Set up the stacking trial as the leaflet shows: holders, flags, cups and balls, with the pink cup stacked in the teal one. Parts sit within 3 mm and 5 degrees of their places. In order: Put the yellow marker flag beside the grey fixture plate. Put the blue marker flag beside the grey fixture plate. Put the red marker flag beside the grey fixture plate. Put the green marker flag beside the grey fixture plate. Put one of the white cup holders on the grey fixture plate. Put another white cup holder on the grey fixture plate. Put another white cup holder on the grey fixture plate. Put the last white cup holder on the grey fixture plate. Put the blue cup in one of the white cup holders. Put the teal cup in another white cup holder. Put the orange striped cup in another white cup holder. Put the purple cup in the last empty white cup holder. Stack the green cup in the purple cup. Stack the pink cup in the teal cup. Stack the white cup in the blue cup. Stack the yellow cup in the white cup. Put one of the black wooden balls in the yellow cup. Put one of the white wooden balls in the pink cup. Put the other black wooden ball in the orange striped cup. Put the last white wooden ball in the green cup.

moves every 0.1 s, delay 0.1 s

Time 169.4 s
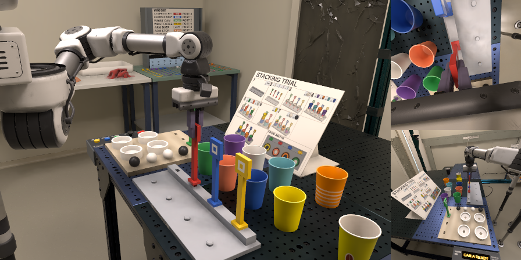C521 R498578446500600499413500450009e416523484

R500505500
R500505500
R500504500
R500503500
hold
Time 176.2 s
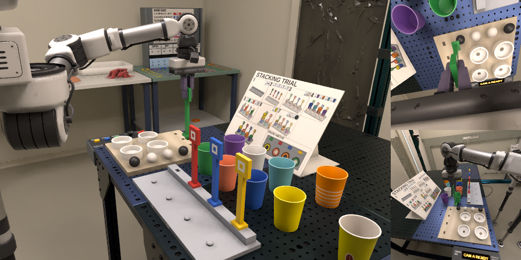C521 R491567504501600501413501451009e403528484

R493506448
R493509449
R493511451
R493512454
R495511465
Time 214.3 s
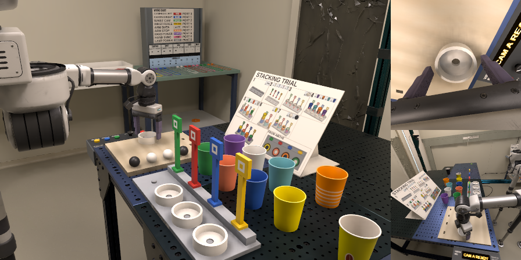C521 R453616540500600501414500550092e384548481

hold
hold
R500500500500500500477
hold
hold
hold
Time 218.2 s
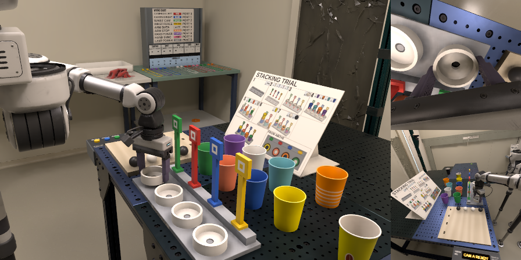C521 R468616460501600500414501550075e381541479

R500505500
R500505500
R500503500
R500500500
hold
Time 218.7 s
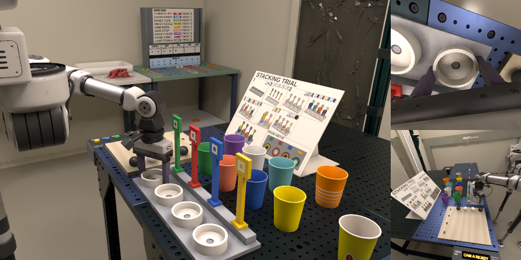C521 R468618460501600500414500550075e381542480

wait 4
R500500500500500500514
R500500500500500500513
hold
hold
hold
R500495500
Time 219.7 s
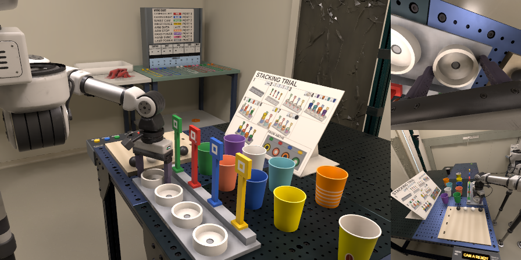C521 R468618460501600500414500550088e381542480

R500486500
R500476500
R501468498
R505462494499503500500
R509458487499506501500
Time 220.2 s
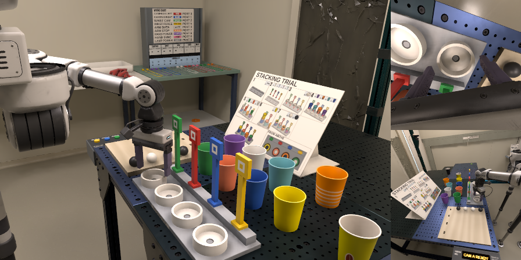C521 R468608459501600500414501550088e380537478

R516460479500508500500
R523467472500509500505
R530476469500510500500
R537484470500510500500
R541491482500509500500
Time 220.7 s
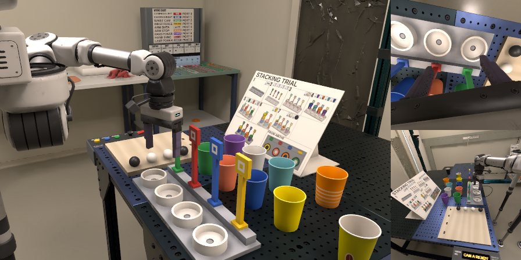C521 R478589447501600500422500563088e394527481

R543495499499509500497
R544498514499509500500
R545501521500510500500
R546504516500510500507
R548507505500509499500
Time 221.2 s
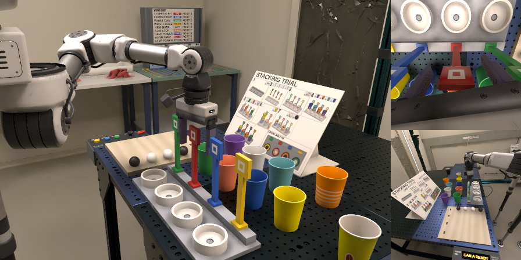C521 R504587448500600499436500577090e424527485

R548509493501509499500
R547509484501510499500
R544510478501508499500
R541512476501506499500
R533512480
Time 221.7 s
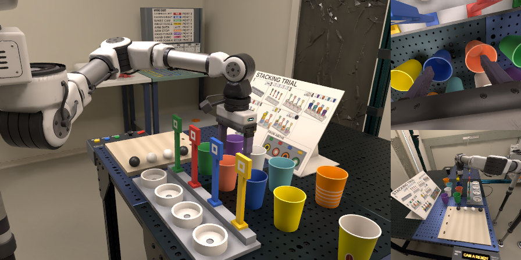C521 R526591443500600500448500585090e445530482

R522511486500501500500
R512507492
hold
hold
hold
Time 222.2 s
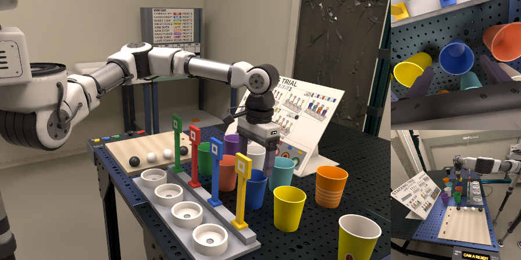C521 R537595436500600500450500587090e458533478

hold
R500509501
R499517501
R499519501
R500516500
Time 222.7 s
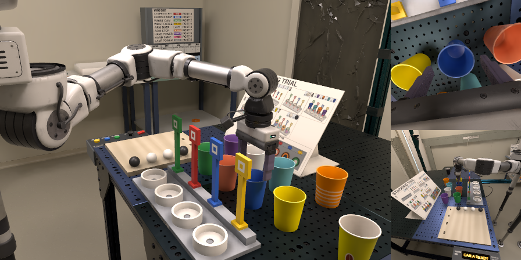C521 R537600436500600500450500587090e458536479

R500509500
hold
R500500500
R500500500500500500479
hold
hold
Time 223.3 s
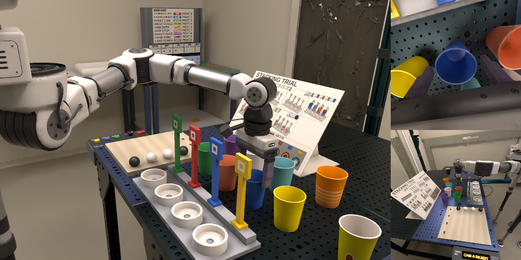C521 R537603436500600500450500587090e458537479

hold
hold
hold
hold
hold
R500489500
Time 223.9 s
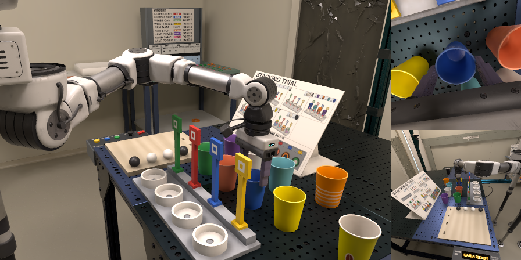C521 R537603436500600500450500587071e458537479

R499476500
R497462502
R495453504
R490448506
R485448507500501500500
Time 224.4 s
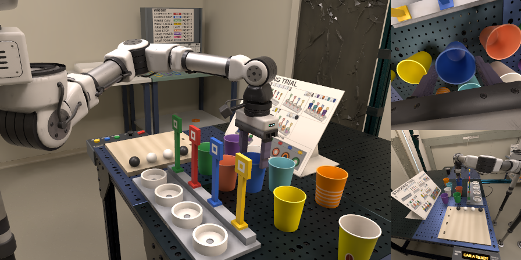C521 R536588437500600500450500587071e455530479

R481450510
R477452513500501500500
R472455515
R468458516500501501500e467481501
R464461516500502501500
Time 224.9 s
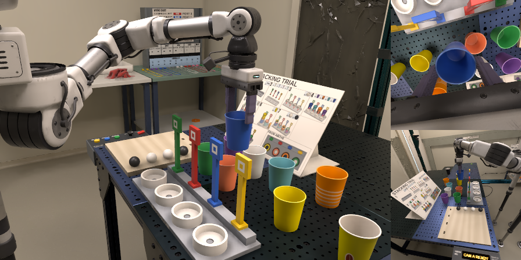C521 R522559444501600500452501588071e439516479

R460465515
R455474511500501500500
R450484507
R446494506499501501500
R446504506
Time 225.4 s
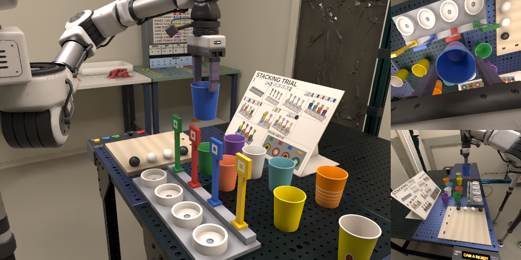C521 R498545450501600500454500589071e415515481

R449516508500501501500e450519500
R454527510500502501500e447515494
R462537511e450514491
R470544511499501500500e459523494
R479550511500501500500e471530498
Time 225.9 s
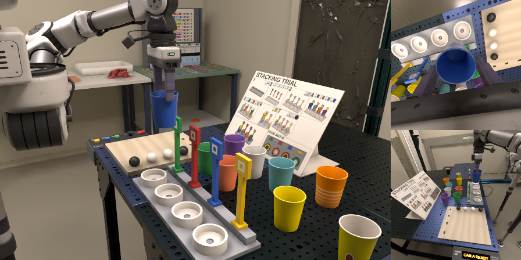C521 R476556455500600500456500590071e392522479

R485553509e479533500
R490552505e485529500
R494549503500501500500
R497539502
R499527501
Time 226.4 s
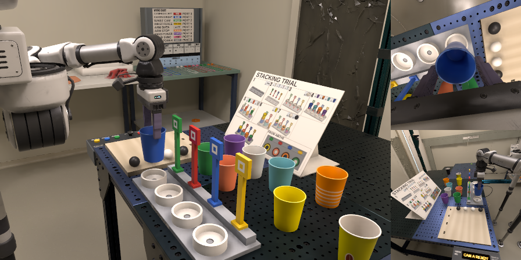C521 R468585459500600500458500591071e380540479

R500514500
hold
hold
hold
R499505500
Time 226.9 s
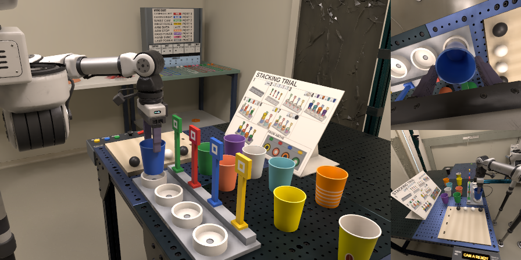C521 R468591459500600500458500591071e380542479

R499511499
R500513500
R500512500
R500510500
R500509500
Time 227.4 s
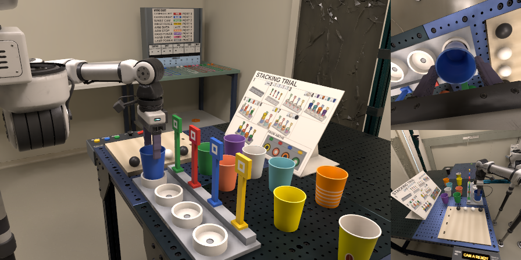C521 R467596459500600500458500591071e380545479

R500505500
hold
hold
R500500500500500500515
hold
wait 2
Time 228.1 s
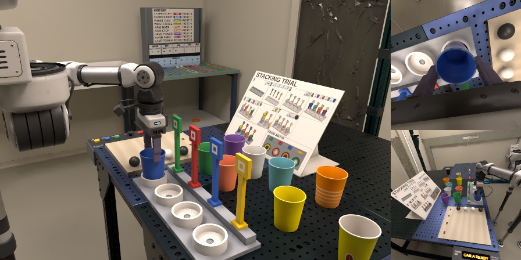C521 R467598459500600500458500591075e380546479

hold
hold
R500498500
R500490500
R501481500
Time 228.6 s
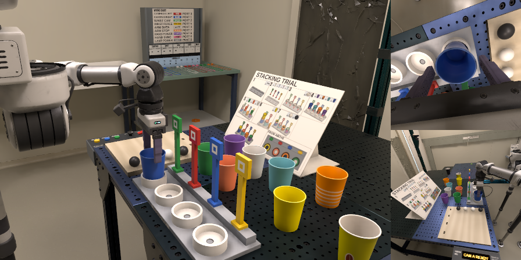C521 R467596459500600500458500591086e380545479

R506469498
R512460496
R519455493500499500500
R527455492
R535460493500499500500
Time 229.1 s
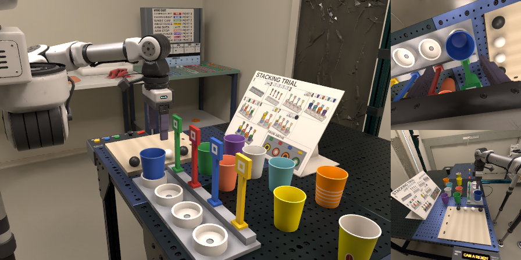C521 R474578457501600500457500590086e386536481

R542467494500499500503
R548477495500498500500e551475504
R552487497e553480502
R555495499500499500500
R556501501500499499500
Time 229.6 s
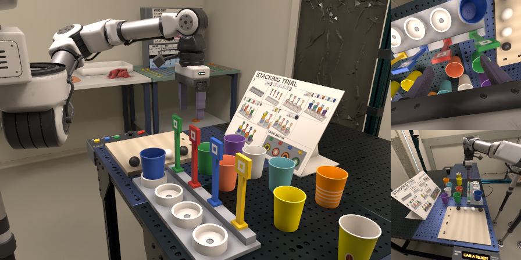C521 R501564454500600500455500589089e418521484

R555506502500498499500
R554509502
R554512502501499499500
R554516502501499499500
R552519503
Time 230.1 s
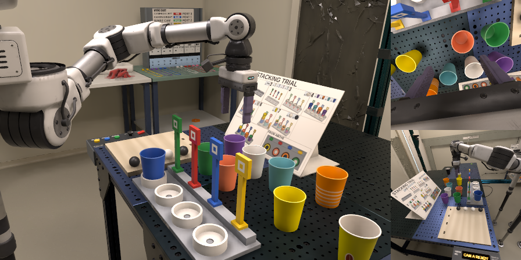C521 R531569454500600500453501588089e445523480

R551522503500499499500
R549527502501498499500
R546532502
R538538502
R529541502
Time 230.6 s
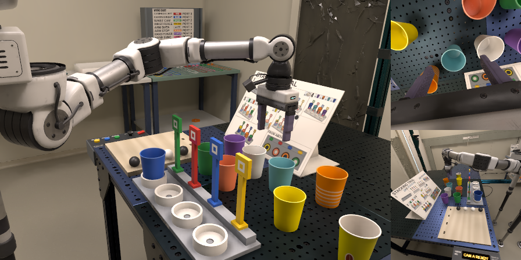C521 R554581455500600500451500587089e464530474

R517536502
R507528501
R501516501
hold
R500501501500499500500
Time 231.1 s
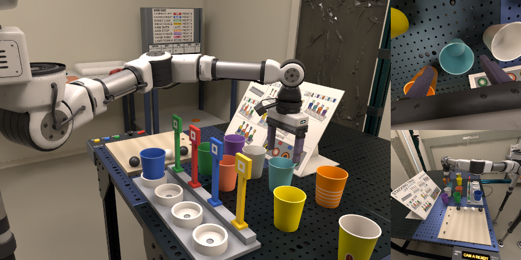C521 R561595455501600500451501587089e472538471

hold
hold
R500509500
R500517501
R500519501
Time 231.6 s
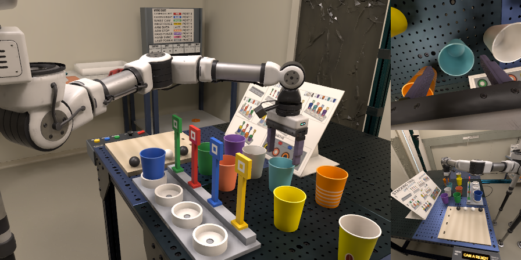C521 R561598455501600500450500587089e472539471

R500515500
R499509500
hold
R500500500
R500500500500500500479
hold
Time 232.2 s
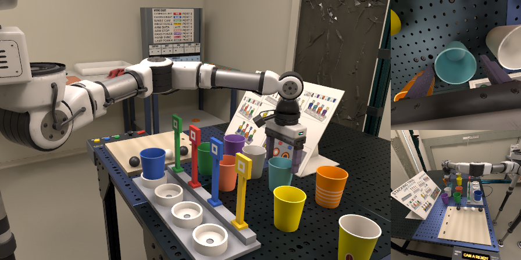C521 R561603456501600500450501587089e472542472

R500500500
hold
hold
hold
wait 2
R500490500
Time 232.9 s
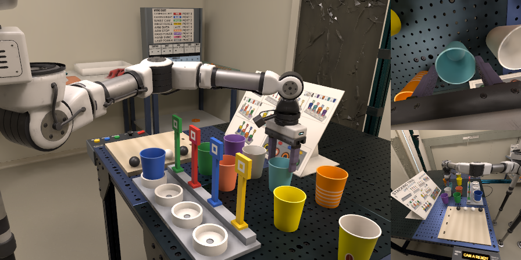C521 R561603456501600500450501587071e472542472

R500478500
R497464499
R493455497
R488450494
R482451492500501500500
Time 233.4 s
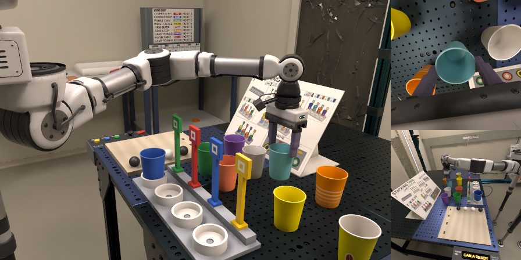C521 R559589455501600500450501587071e470535472

R476454490
R471458487
R466462485500501501500
R462466483500502501500e472478505
R459470482e469479505
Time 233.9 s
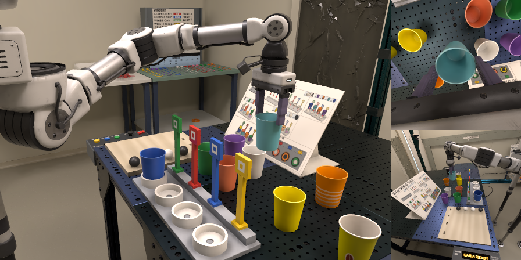C521 R543563448501600500452500588071e456520475

R458472482499501500500
R457473482
R457474482499501501500
R455478481
R453484480500502501500
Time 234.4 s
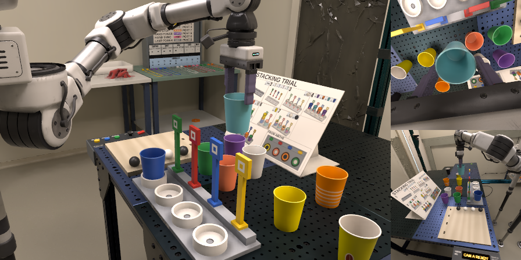C521 R520548438501600500454500589071e439512477

R451493481e465495504
R451502484499501501500e463500505
R454516489499501501500
R460530494
R468541500499501501500
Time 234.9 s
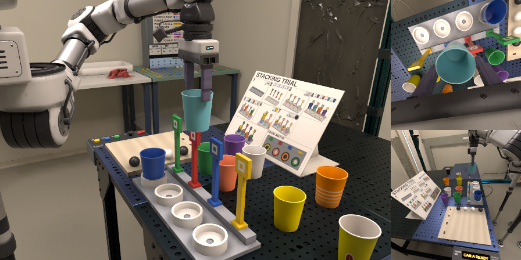C521 R497548431501600501456500590071e424512479

R475547504499502501500
R481550507e477528509
R485550509e479525506
R487549510
R490546509
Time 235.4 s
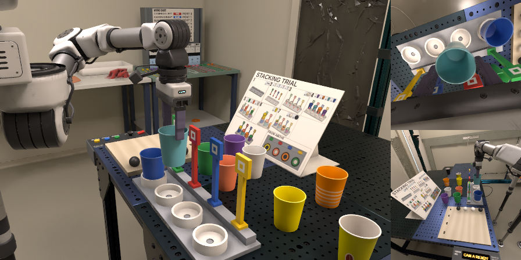C521 R484574433500600500457500590071e410526485

R493536507
R496525504
R498513502
hold
hold
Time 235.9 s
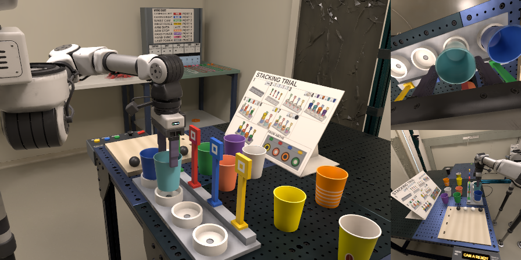C521 R481591437500600500457500590071e405536486

hold
R501505500
R501511500
R501513500
R500512500
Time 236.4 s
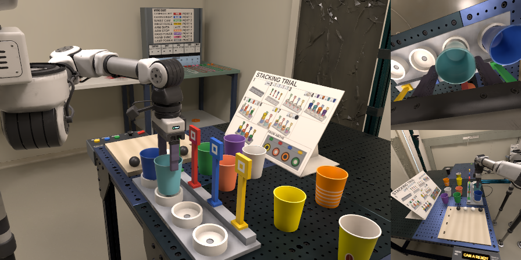C521 R481594437500600500457500590071e406538487

R500510500
R500508500
R500505500
hold
hold
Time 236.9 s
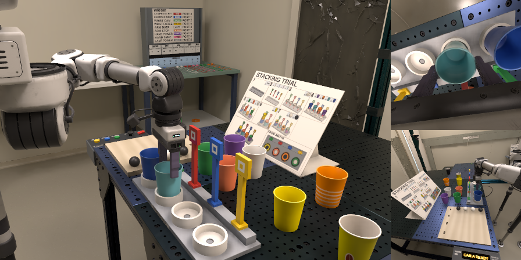C521 R481598437500600500457500590071e406539487

R500500500500500499515
hold
hold
hold
hold
hold
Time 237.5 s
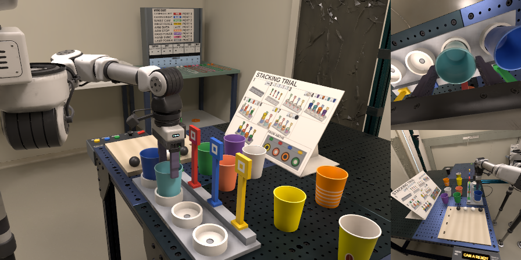C521 R481598437501600500457500590081e405539487

R500498500
R501491500
R503484497
R513482487
R525483476
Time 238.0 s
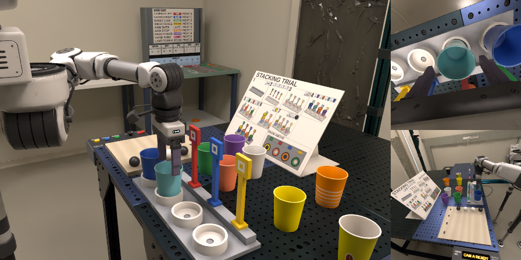C521 R481594436501600500457500590086e406538487

R535486470
R540489471500499501500
R545492481
R549495494500499500508
R549498509500499499500
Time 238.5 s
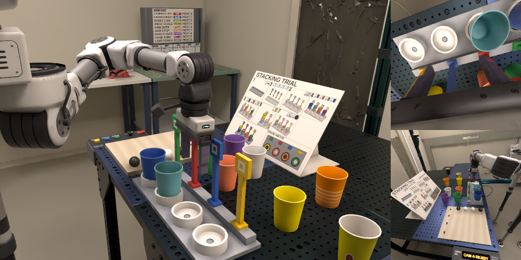C521 R500587423500600500456500590086e435530485

R548501519500499499500
R549503521500498499500
R550503518
R551503515500499499500
R552504512500499499500
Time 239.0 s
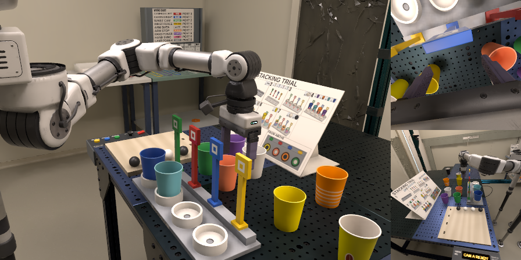C521 R530587431500600500454500589094e456532479

R553505510
R553504509501499499500
R553504509501498499500
R553504509
R552506508500499499500
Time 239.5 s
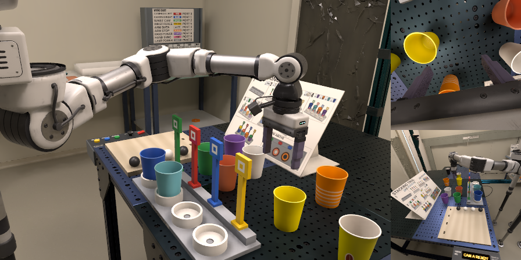C521 R559589435500600499452501588094e477535467

R552506508500498499500
R551507508
R548507507
R537508506
R524508505
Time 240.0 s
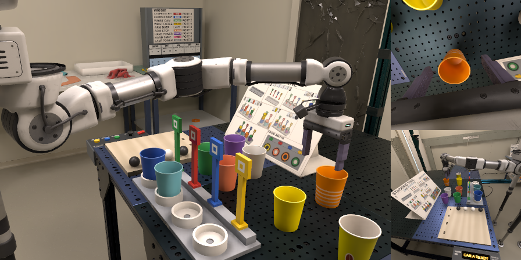C521 R583591437500600498450501587094e494540449

R511506504
hold
R501501502501500500500
hold
R500500500
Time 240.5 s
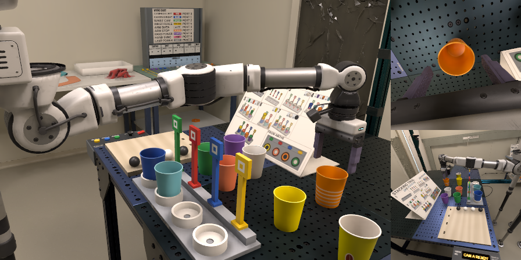C521 R590594439500600499450501587094e499542440

R499502501
R500509501
R501517501
R501519501
R500516500
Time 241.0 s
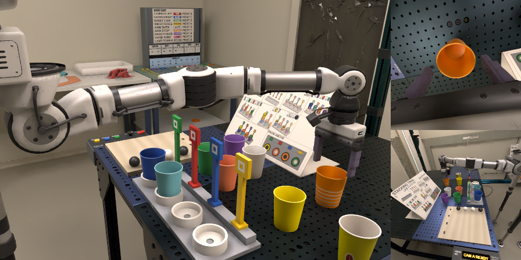C521 R590599439500600499450501587094e500544440

R500509500
hold
hold
R500500500500500500479
hold
hold
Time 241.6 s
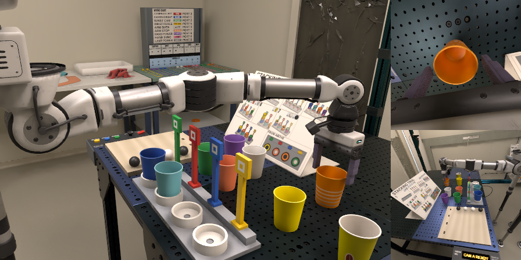C521 R590602439500600499450501587094e500546441

hold
hold
hold
hold
hold
R500489500
